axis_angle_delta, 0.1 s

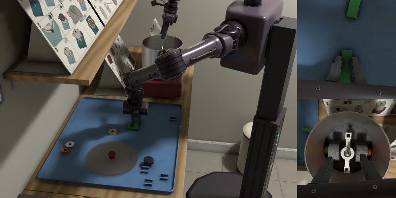R 491 -13 317, 20 14 -97, 54 -84 -1, 54. L 419 347 20, 14 -27 -95, -88 -47 0, 19. Base. Camera -370 1515 1008, 45 -72 -52, -85 -53 1

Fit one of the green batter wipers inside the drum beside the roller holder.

right position: -0.3 -0.7 0.5; rotation: -0.11 -0.20 0.97 5.3
left position: -0.2 -0.6 2.2; rotation: -0.10 0.44 0.89 2.0; gripper: 0.0
base: 0.0 0.0 0.0
